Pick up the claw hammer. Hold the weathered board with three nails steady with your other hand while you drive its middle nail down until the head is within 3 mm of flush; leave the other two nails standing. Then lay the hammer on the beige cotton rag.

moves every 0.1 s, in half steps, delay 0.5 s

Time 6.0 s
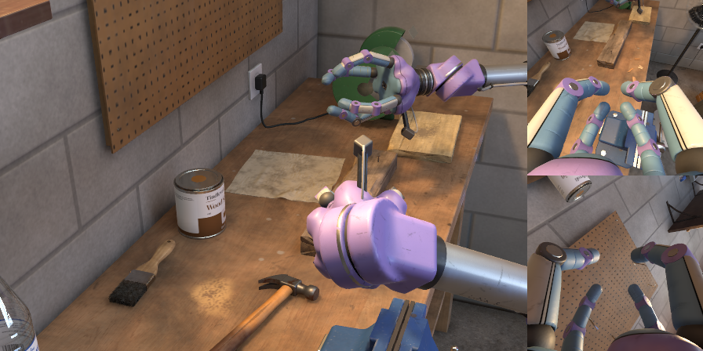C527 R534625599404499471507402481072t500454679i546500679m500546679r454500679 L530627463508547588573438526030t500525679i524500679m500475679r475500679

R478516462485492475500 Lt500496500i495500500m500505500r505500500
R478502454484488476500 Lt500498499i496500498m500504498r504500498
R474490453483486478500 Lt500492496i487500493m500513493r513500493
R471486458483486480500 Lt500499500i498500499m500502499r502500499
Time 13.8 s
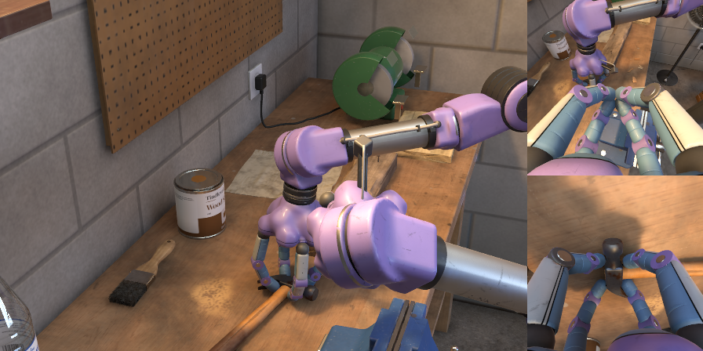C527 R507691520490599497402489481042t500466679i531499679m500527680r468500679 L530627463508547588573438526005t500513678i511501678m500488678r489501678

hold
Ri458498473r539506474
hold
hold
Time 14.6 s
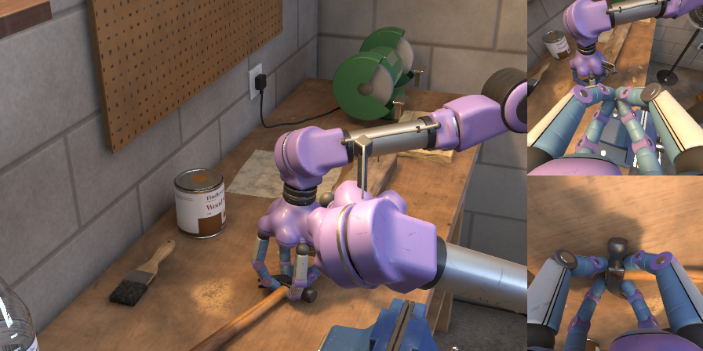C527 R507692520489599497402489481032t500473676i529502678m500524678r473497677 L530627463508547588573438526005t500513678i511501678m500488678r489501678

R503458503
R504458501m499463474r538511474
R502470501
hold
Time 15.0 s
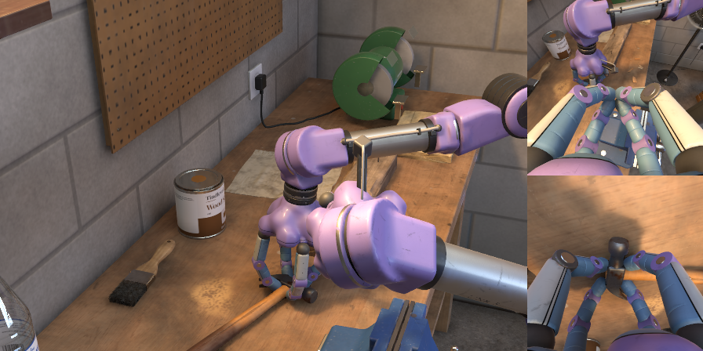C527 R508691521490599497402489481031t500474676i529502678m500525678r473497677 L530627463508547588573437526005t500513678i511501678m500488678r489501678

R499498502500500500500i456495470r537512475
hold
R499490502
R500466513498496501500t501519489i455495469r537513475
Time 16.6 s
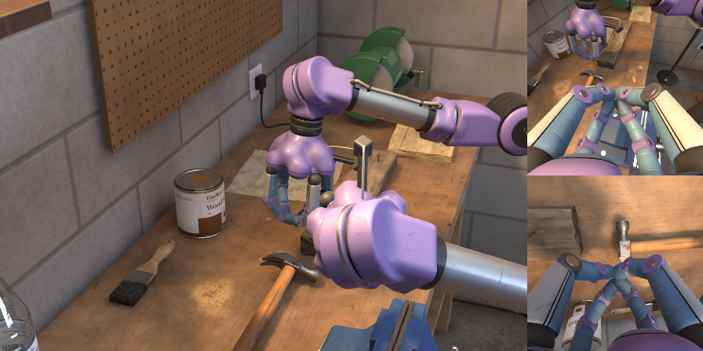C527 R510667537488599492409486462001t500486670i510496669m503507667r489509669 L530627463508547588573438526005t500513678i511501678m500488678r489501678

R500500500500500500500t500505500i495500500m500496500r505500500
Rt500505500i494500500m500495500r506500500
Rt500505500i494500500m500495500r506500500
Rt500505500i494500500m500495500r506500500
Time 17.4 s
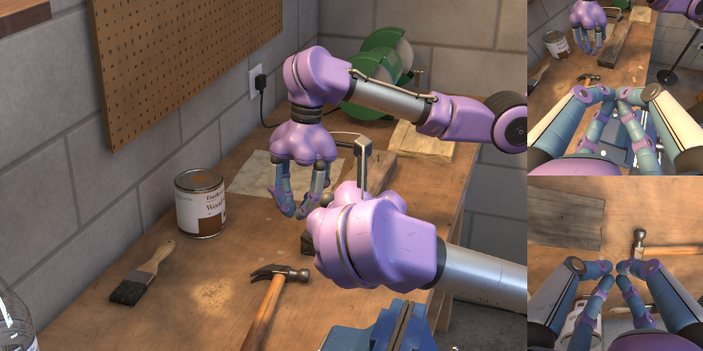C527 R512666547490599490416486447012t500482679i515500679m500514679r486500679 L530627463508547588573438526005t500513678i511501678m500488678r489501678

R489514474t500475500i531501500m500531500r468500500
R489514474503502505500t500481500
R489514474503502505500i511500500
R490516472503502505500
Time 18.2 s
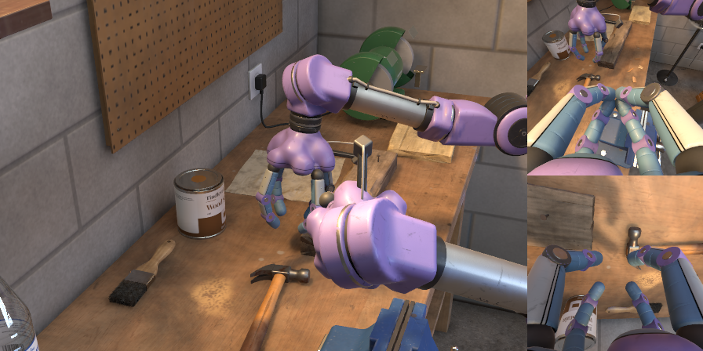C527 R509668542487599492416484448064t500458679i541500679m500542679r458500679 L530627463508547588573438526005t500513678i511501678m500488678r489501678

R492516479501502502500
R496522486
R495526490501500498500
R494526492501500496500
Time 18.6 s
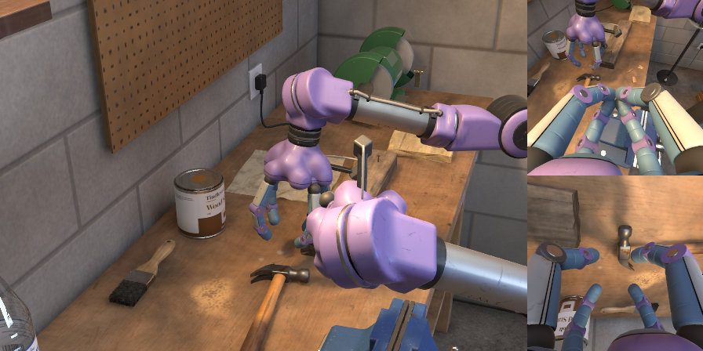C527 R507672537483598495416483449072t500454679i546500679m500545679r454500679 L530627463508547588573438526005t500513678i511501678m500488678r489501678

R495524490501500496500
R497526491501500496500
R495528494
R499532498501500498500
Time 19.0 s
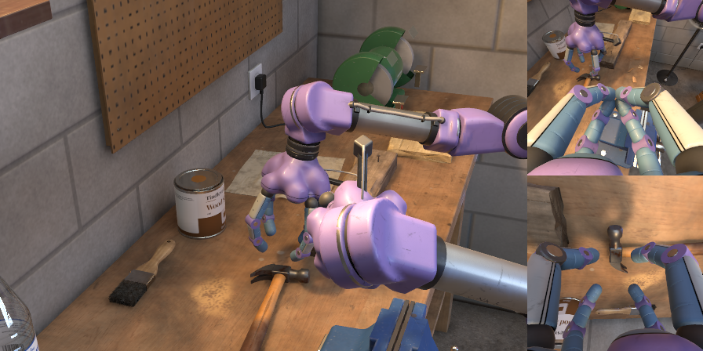C527 R505676532482598496415482450072t500454679i546500679m500546679r454500679 L530627463508547588573438526005t500513678i511501678m500488678r489501678

R500532500499500498500
R500532500499500498500
R498526501501500498500
R498520499
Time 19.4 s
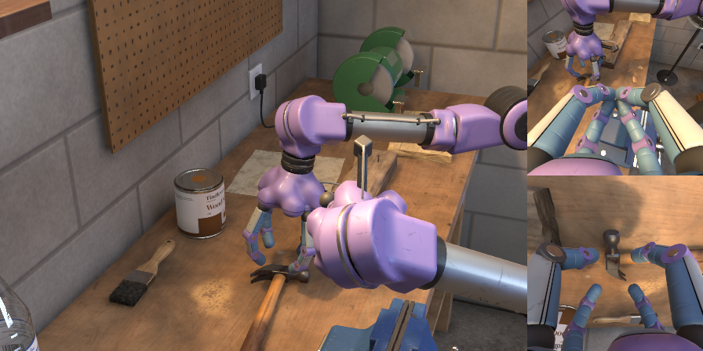C527 R504681530484599497415485450072t500454679i546500679m500546679r454500679 L530627463508547588573438526005t500513678i511501678m500488678r489501678

R498510499
hold
hold
Rt500503500i495500500m500496500r504500500
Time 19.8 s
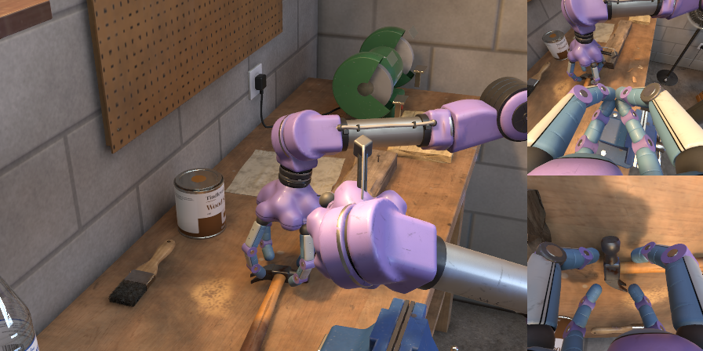C527 R504688530487599497415487450072t500454679i546500679m500546679r454500679 L530627463508547588573438526005t500513678i511501678m500488678r489501678

R500504500t500505500i494500500m500494500r506500500
Ri494500500
Rt500504501i494500500m500494500r506500500
Rt500504501i494500500m500494500r506500500
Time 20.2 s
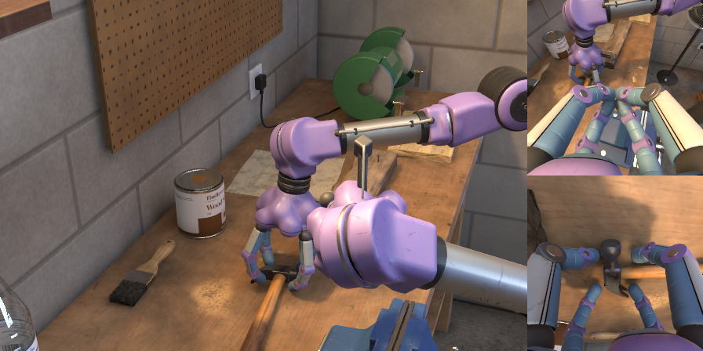C527 R504691530487599498414488450072t500454679i546500679m500546679r454500679 L530627463508547588573438526005t500513678i511501678m500488678r489501678

Rt500505500i494500500m500494500r506500500
R498504499t500506500i494500500m500494500r506500500
Rt500506500i494500500m500494500r506500500
Rt500505500i494500500m500494500r503500500
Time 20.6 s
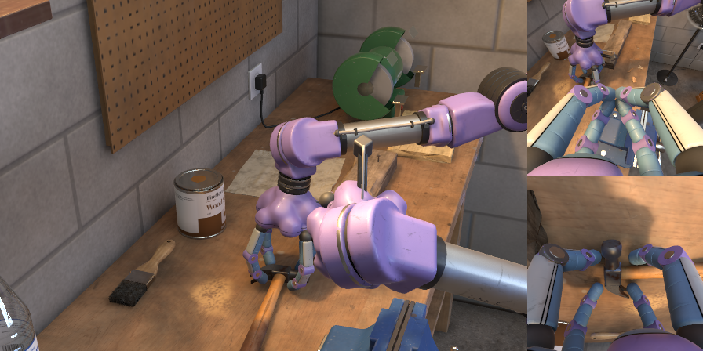C527 R504691530487599498414488450063t500459679i540500679m500541679r459500679 L530627463508547588573438526005t500513678i511501678m500488678r489501678

Rt500500499i494500499m500494499r501500499
Rt500499499i493500499m500494499
Ri499500499m500497500
Rt500509497i489501495m500490495r514501495
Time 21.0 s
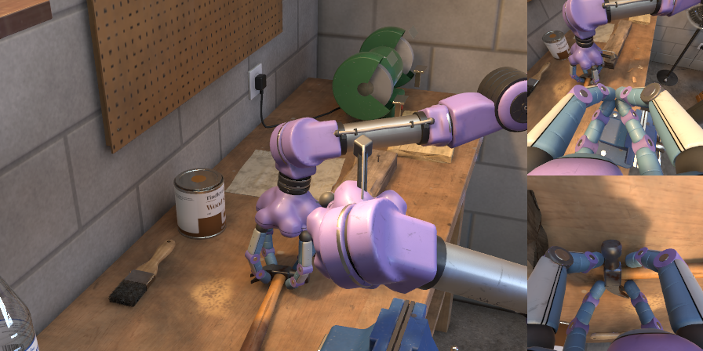C527 R504691530487599498414488450050t500464679i534500679m500534679r465500679 L530627463508547588573438526005t500513678i511501678m500488678r489501678

Rt500519492i476501486m500477487r527501487
Rt500526487i465501478m501466478r537501479
Rr536500479
Rm500467479
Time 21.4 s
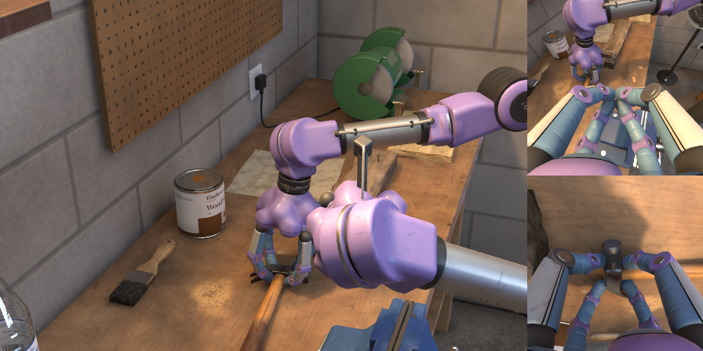C527 R504691530487599498414488450042t500466678i528499680m500528679r466499679 L530627463508547588573438526005t500513678i511501678m500488678r489501678

R500500500r531504482
R500502500r521512488
Ri466499478m501466478r521514488
hold
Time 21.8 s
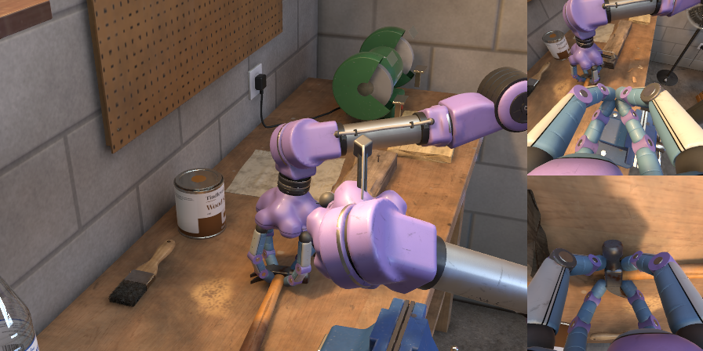C527 R504691530487599498414488450037t500470678i526500678m500526678r470500678 L530627463508547588573438526005t500513678i511501678m500488678r489501678

Ri466497478m502465478r521515488
Rr520516488
hold
Rr520517488
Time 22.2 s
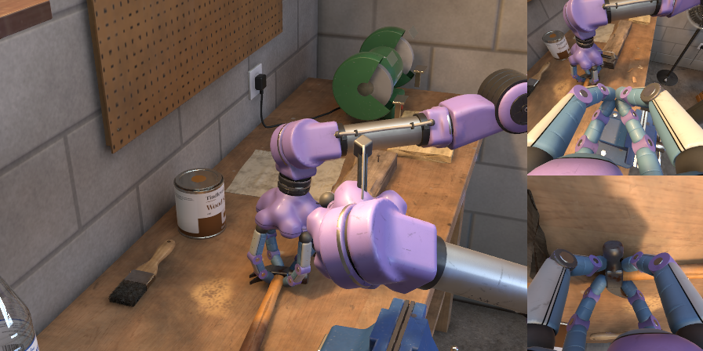C527 R504691530487599497415487450036t500471677i525501678m500527678r478492675 L530627463508547588573438526005t500513678i511501678m500488678r489501678

Ri467496478m502464477r520518488
hold
Rt501520489r519519489
hold
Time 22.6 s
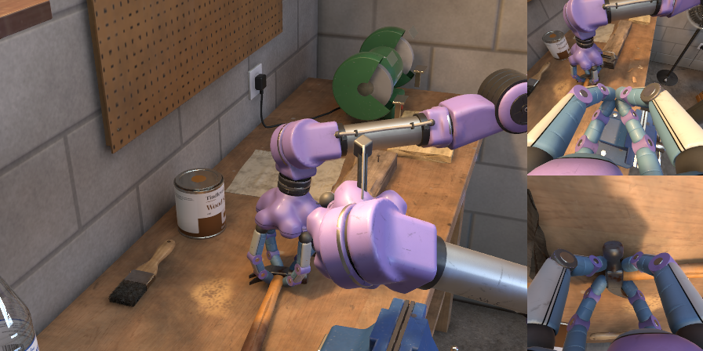C527 R504691530487599497414487450036t500472677i526501678m500528678r478493675 L530627463508547588573438526005t500513678i511501678m500488678r489501678

Rt501520489i466495478r519520489
Rt501520489m501463476r518521489
hold
Rt501519489i466494478r518522489
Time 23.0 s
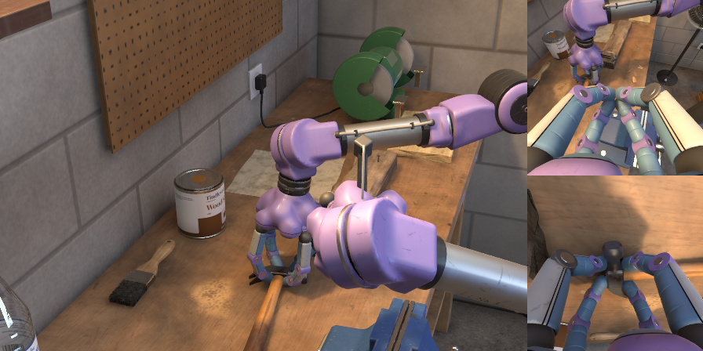C527 R504691530487599497414487450036t500472677i526501678m501528678r478494675 L530627463508547588573438526005t500513678i511501678m500488678r489501678

hold
R502500501
R504496501
R504486501
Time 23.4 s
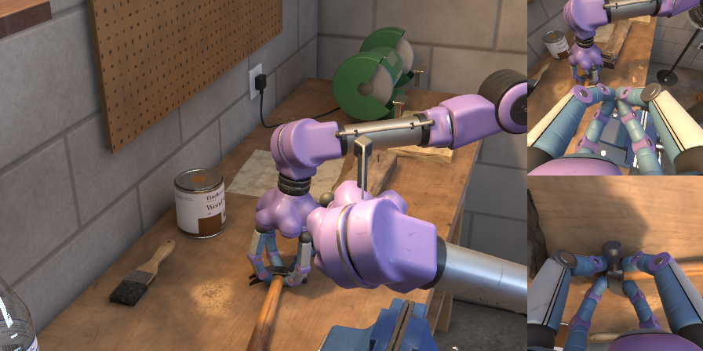C527 R504691530487599497414487450036t500472677i526500678m502528678r478495675 L530627463508547588573438526005t500513678i511501678m500488678r489501678

R504474499t501519490r517521490
R506464500t501519490m500462475
R507462498t501519490m499462475
R504462499t502518490i464495477r516520491
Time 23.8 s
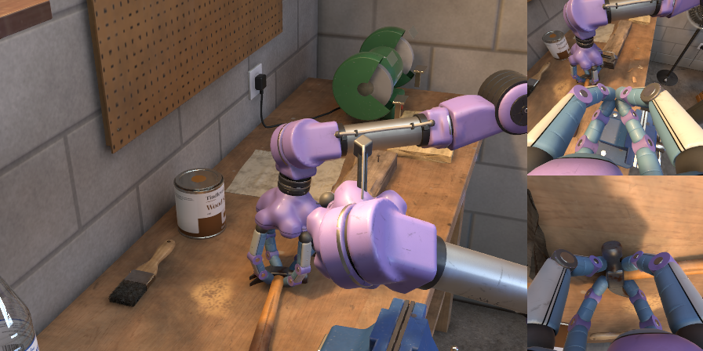C527 R504691530487599497414487450036t500472677i526500678m503528678r478495675 L530627463508547588573438526005t500513678i511501678m500488678r489501678

R504468499t502518490
R502480501t502518490m497462474r515519491
Rt502518490
Rt502518490m496461474
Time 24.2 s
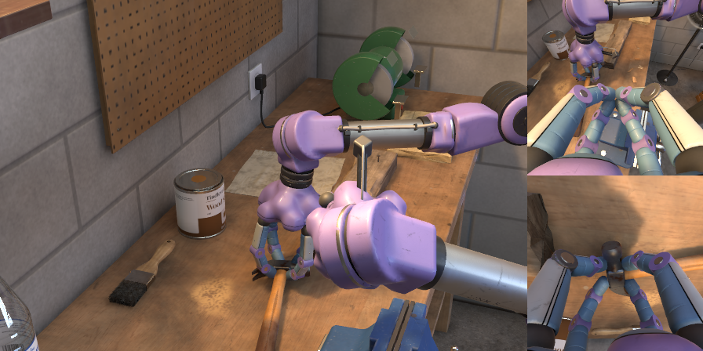C527 R505687530487599498414488450036t500473677i527500678m505529679r479496675 L530627463508547588573437526005t500513678i511501678m500488678r489501678

Rt502518490
Rt502518490
R503492503498498501500t502518490
R508486509497496503500t502518490r514519491
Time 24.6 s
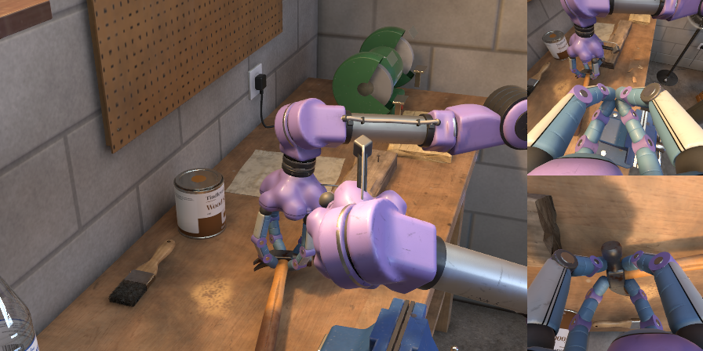C527 R506682530487599498414488450036t500473677i527500678m505529679r479496675 L530627463508547588573438526005t500513678i511501678m500488678r489501678

R511482512t503518490m496461473
R511482512499496504500t503518490
R512482510499496504500t503518490m495461473r514519492
R513484512499496504500t503517490i464496476
R511482512499496504500t503517490
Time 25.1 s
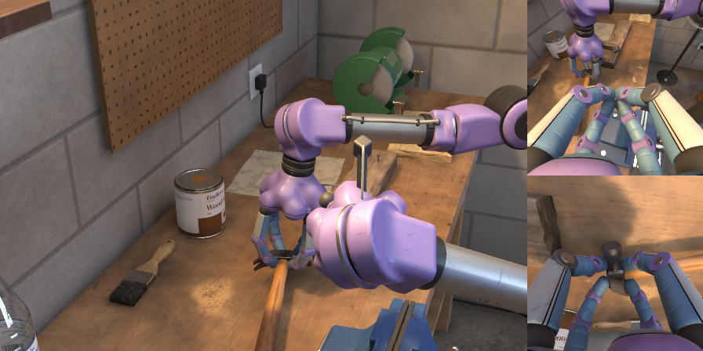C527 R506682530487599498415487449036t500473677i527500678m504529679r479496675 L530627463508547588573437526005t500513678i511501678m500488678r489501678

R511484512499494504500t503517490
R508486507t503517490
R503492503t503517490
Rt503517490m495460472
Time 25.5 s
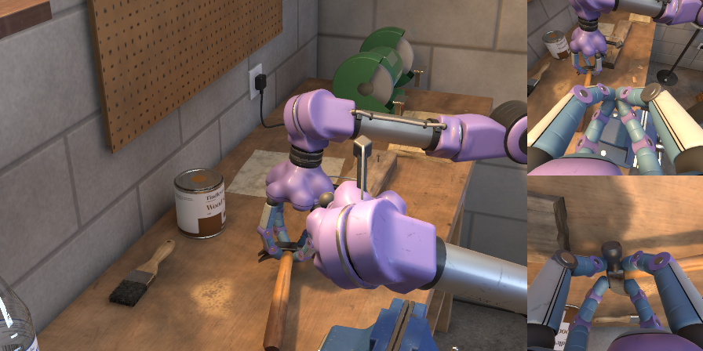C527 R508679532484599497417485447036t500473677i527500678m504528679r478496675 L530627463508547588573437526005t500513678i511501678m500488678r489501678

Rt503517491
R499496502498500499500t503517491
R503486520497500497500t503517491
R504472543497498497500t503517491
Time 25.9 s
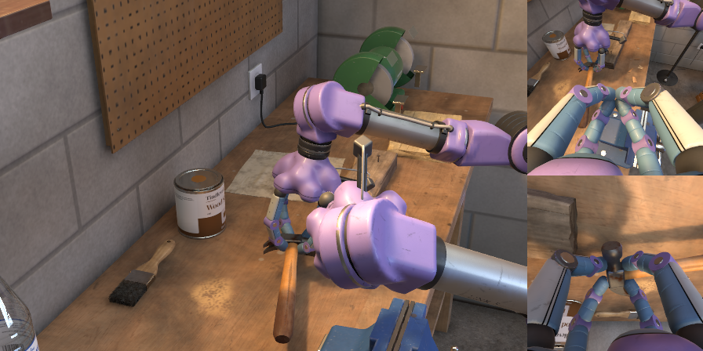C527 R511676535481598496419482444036t500473677i527500678m504529679r478496675 L530627463508547588573437526005t500513678i511501678m500488678r489501678

R505466560496494499500t503517491r513519492
R508470565496490499500t503517491
R511480568498488499500t503517491
R513486570498486499500t503517491i464496476
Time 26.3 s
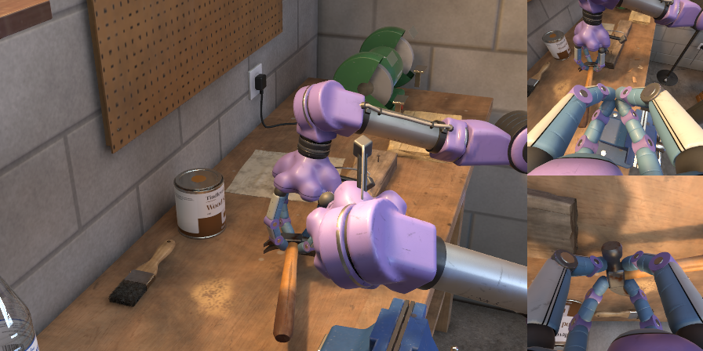C527 R511676535482598496419482444036t500473677i527500678m504529679r478496675 L530627463508547588573438526005t500513678i511501678m500488678r489501678

R517490576498480499500t503517491m495460471r514518492
R520492581500474500500t503517491
R521492583501470498500t503517491
R524494582499468498500t503517491
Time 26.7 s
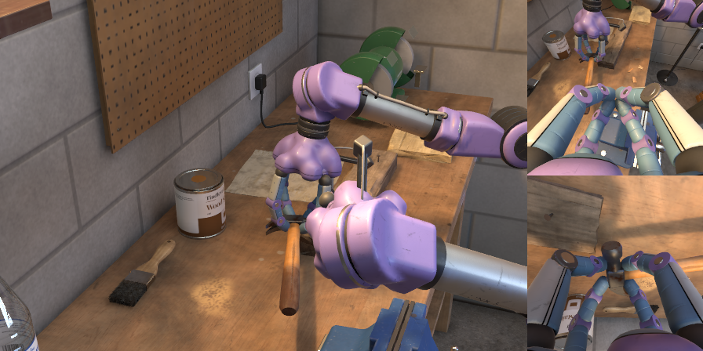C527 R512671544483598494420483442036t500473677i527500678m504528679r478496675 L530627463508547588573438526005t500513678i511501678m500488678r489501678

R526496583498468499500t503517491
R529498584500466500500t503517491m495459471
R531496584500464500500t503517491
R536498584500464500500t503517491
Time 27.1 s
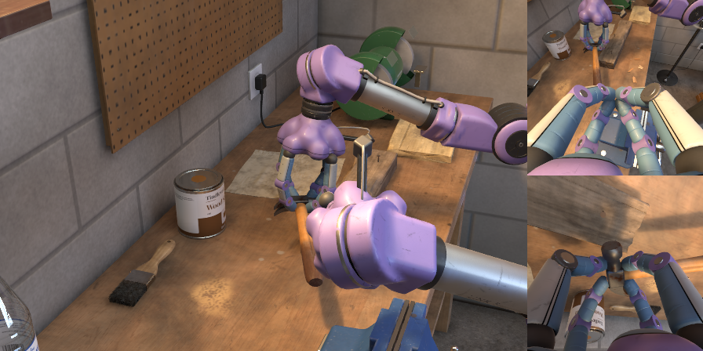C527 R515668562484598491431482430036t500472677i527500678m503528679r478496675 L530627463508547588573438526005t500513678i511501678m500488678r489501678

R538502584502466501500t503517491
R540502583502468501500t503517491
R543502581500470500500t503517491
R543502580500472500500t503517491
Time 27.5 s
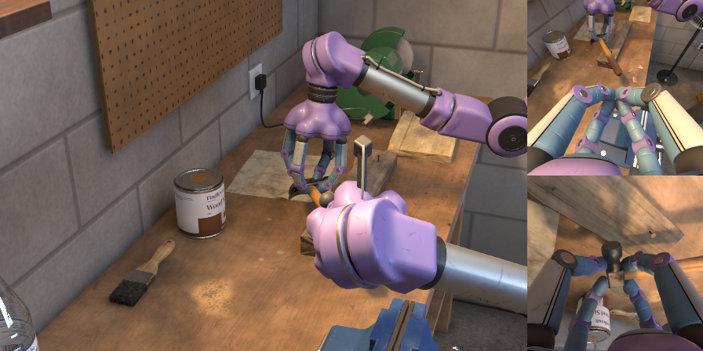C527 R521668580487598487450482415036t500472677i527500678m503528679r478496675 L530627463508547588573438526005t500513678i511501678m500488678r489501678

R545506580502476499500t503517491m495459470
R547510581502478499500t503516491
R546514570500482500500t503516491
R543516550500486500500t503516491
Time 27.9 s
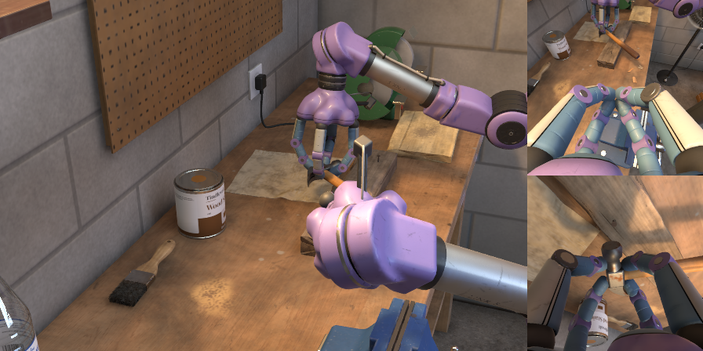C527 R529669598490598485474483405036t500472677i527500678m503528679r478496675 L530627463508547588573437526005t500513678i511501678m500488678r489501678

R540522526501492498500t503516491
R537528509499496498500t503516491i463496475
R529528500499498498500t503516491
R517524499499498498500t503516491
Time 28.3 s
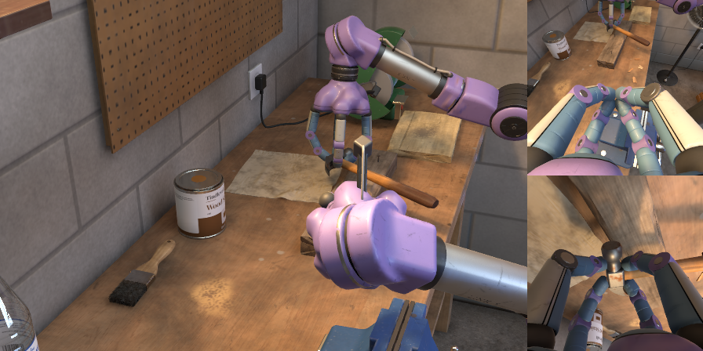C527 R539671615492599485493485401036t500472677i527500678m503528679r478496675 L530627463508547588573437526005t500513678i511501678m500488678r489501678

R509516498t503516491
R504508499t503516491
Rt503516491
Rt503516491
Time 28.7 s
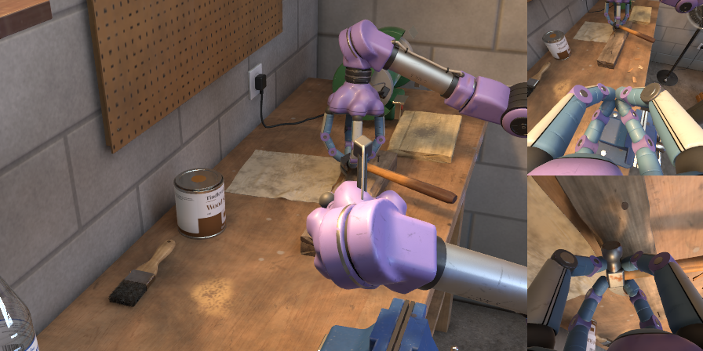C527 R547676622493599485500485401036t500472677i526500678m503528679r478496675 L530627463508547588573437526005t500513678i511501678m500488678r489501678

Rt503516491
Rt503516491
R500502500t502514493i468497480m496464476r512515494 L499502502
R500504500t501506497i486498493m498483492r505504498 L500512523
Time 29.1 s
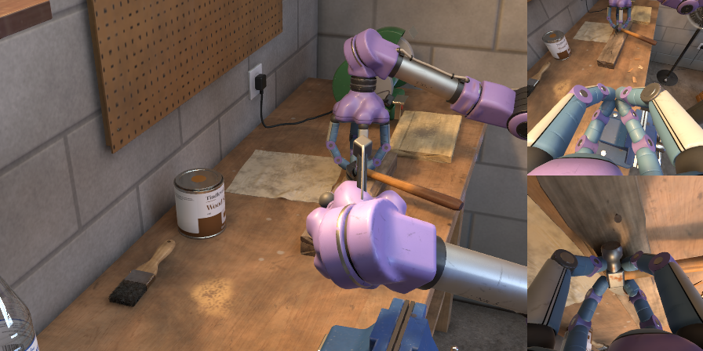C527 R550680622494599484501484401036t500472677i526500678m503528679r478496675 L530627463508547588573437526005t500513678i511501678m500488678r489501678

Rt500499500i501500500m500501500r499500500 L502526549
Rt500497500i503500500m500502500r497500500 L502536565
Rt500495500i504500499m500504499r495501500 L501538567
Rt500487501i513499500m498512499r484503502 L501536567
R502504501t500484502i515499500m497513499r483504502 L501538567
Rt500483503i511500501m497509501r487503503 L499538566
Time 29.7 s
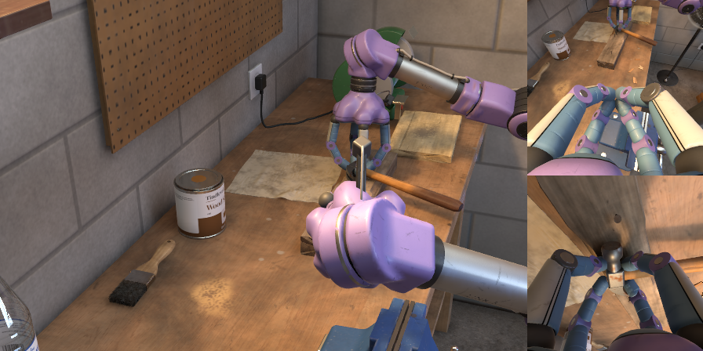C527 R550680622494599485501485401037t500472677i527500678m503529679r478495676 L530628466508547588574438526005t500513678i511501678m500488678r489501678

R501504502500500500500t500485503i503500500m498502500 L501538567
R501496502501500502500t500486503i499500500m499499500r498501501 L501536567
R502486501505498506500t500488503 L501536567
R506470495508496509500t500493502m500499500 L501536567
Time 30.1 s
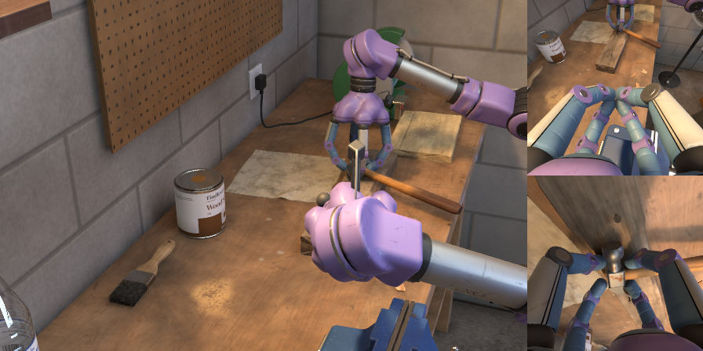C527 R550680622494599484501484401052t500466676i536500678m502537678r468497677 L530636480508547588573437526005t500513678i511501678m500488678r489501678

R512456489512494510500t500506500 L501536567
R520462481512494510500t500510499 L501536567
R531478474512494510500t500509499 L501536567
R542490464511494512500 L502536565
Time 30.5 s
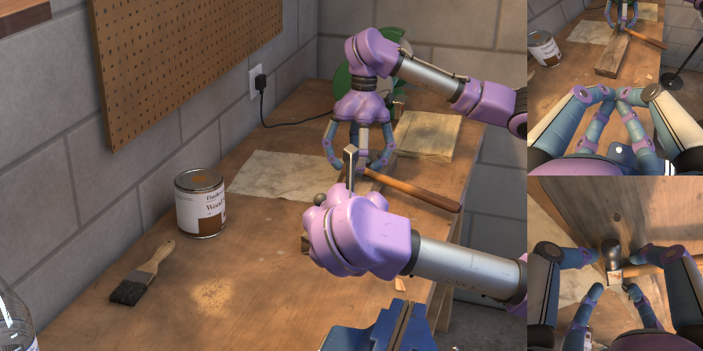C527 R550679622493599486501486401072t500451679i542500678m500542679r459500679 L530644495509547588573437526005t500513678i511501678m500488678r489501678

R548498458511492512500t500502500 L502536565
R550504457512494510500 L501536567
R550506458512494510500 L499536566
R552504459512494510500 L501536567
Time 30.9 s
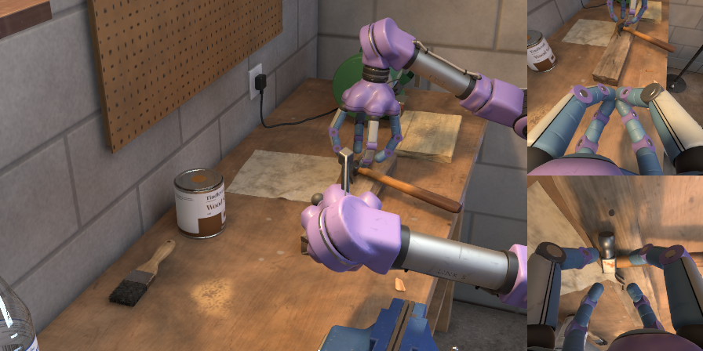C527 R553672620487599493505494400069t500453679i542500678m500542679r459500679 L530651508509547588573437526005t500513678i511501678m500488678r489501678

R552504459510494509500 L501536567
R550504457510494509500 L500536565
R548504458510494509500 L500534563
R533502472507496506500 L501524544
